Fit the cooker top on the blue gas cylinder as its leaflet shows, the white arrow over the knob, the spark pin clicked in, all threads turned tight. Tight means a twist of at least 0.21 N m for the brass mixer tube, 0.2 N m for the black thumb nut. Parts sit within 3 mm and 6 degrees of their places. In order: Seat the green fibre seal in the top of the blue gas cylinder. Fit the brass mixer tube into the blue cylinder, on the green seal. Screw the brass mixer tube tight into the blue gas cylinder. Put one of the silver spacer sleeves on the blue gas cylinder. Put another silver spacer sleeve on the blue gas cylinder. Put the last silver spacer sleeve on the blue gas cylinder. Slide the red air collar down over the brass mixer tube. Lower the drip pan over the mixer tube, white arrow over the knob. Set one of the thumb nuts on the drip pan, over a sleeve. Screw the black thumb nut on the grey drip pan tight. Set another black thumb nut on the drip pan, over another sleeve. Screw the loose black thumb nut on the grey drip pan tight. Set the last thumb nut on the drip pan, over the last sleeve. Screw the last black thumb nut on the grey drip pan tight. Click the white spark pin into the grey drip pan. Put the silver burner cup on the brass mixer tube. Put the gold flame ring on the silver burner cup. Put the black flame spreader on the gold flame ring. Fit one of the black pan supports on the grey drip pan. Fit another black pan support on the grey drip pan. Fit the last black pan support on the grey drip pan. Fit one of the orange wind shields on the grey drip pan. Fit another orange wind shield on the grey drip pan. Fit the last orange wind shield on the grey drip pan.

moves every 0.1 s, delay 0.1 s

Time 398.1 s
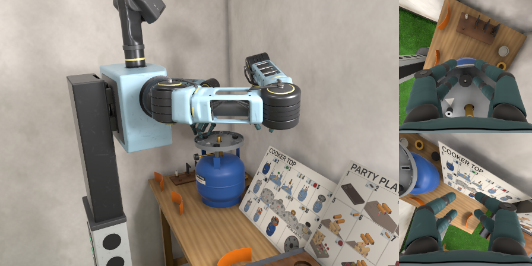C518 R554584529517596521577501436032t519476631i519524631m481524631r481476631e545545442 L496614610481596520572500569030t519523631i519477631m481474631r481526631e438559633

Lm500501500r500499500
Lm500503501r500496501
Lm500504501
hold
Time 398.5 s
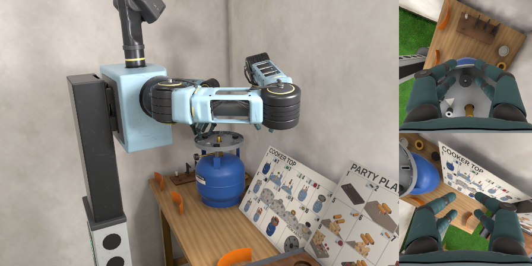C518 R554584529517596521577501436032t519476631i519524631m481524631r481476631e545545442 L496614610481596520572500569030t519523631i519477631m481474631r481526631e438559633

hold
Lm500501500r500499500
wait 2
L499492499t500501500i500499500
L499483499500499499500
L499474500499495499500
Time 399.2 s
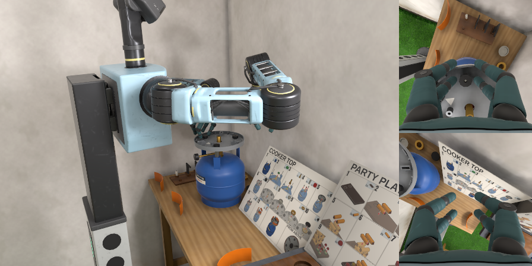C518 R554584529517596521577501436032t519476631i519524631m481524631r481476631e545545442 L496612610481596520572500569031t519524631i519477631m481476631r481524631e438558633

L500468503499490498500
L501462512498484498500e499481503
L503461523498479497500e495477504
L506478540497474497500e490482504
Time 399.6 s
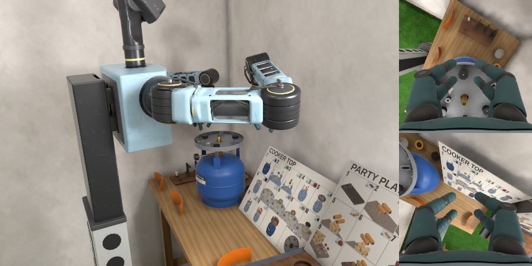C518 R554584529517596521577501436032t519476631i519524631m481524631r481476631e545545442 L496602612481597516564500577031t519524631i519476631m481476631r481524631e437556633

L508502554497470496500
L508527560498468496500
L506543561499468495500
L500553556500468495500
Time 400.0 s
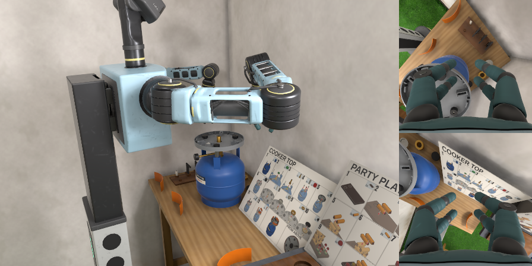C518 R554584529517596521577501436032t519476631i519524631m481524631r481476631e545545442 L499605631481598505530501595031t519524631i519476631m481476631r481524631e432552634

L493558551500468494500
L482562543501468494500
L473563536501468494500
L463563527502468494500
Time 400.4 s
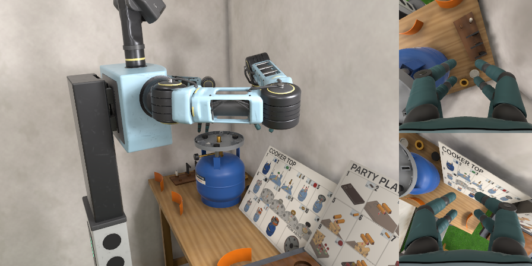C518 R554584529517596521577501436032t519476631i519524631m481524631r481476631e545545442 L494625646486599498494501600031t519524631i519476631m481476631r481524631e427556634

L455561519502468494500
L448559511503468494500
L444555504503468495500
L443552500503469495500
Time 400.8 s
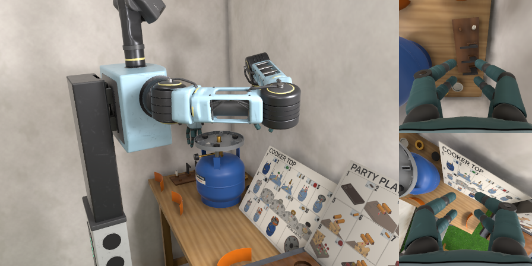C518 R554584529517596521577501436032t519476631i519524631m481524631r481476631e545545442 L479645651493600497458500591031t519524631i519476631m481476631r481524631e416557633

L446548498503470495500
L452543498502474496500
L461536498502478497500
L473529498502483498500
